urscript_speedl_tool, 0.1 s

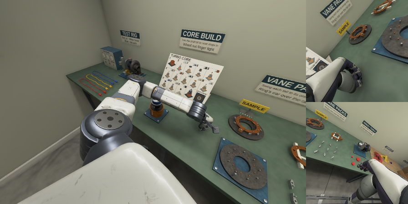R 530 244 -362, 0 100 0, 84 0 54, 96, tips 15 -12 123, 21 106 124, 4 106 125, -13 107 122, -28 104 102. L 297 541 340, 0 100 0, -89 0 -45, 6, tips 15 -35 124, 24 -58 126, 6 -55 125, -10 -40 62, -21 -40 56. Base. Head 57 43. Camera 1419, 0 69 73, 100 0 0

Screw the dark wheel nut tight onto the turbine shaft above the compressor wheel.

speedl(in_tool([0.000, 0.000, 0.000, 0.00, 0.00, 0.00]), a=5) # right
rq_move(0) # right
set_thumb([0.000, 0.000, 0.000]) # right
set_index([0.000, 0.000, 0.000]) # right
set_middle([0.000, 0.000, 0.000]) # right
set_ring([0.000, 0.000, 0.000]) # right
set_little([0.000, 0.000, 0.000]) # right
speedl(in_tool([-0.007, 0.002, -0.126, -0.01, 0.00, -0.18]), a=5) # left
rq_move(255) # left
set_thumb([0.000, 0.000, 0.000]) # left
set_index([0.000, 0.000, 0.000]) # left
set_middle([0.000, 0.000, 0.000]) # left
set_ring([0.001, 0.000, -0.013]) # left
set_little([-0.003, -0.004, -0.015]) # left
set_base([0.000, 0.000, 0.00])
set_head([0.00, 0.00])
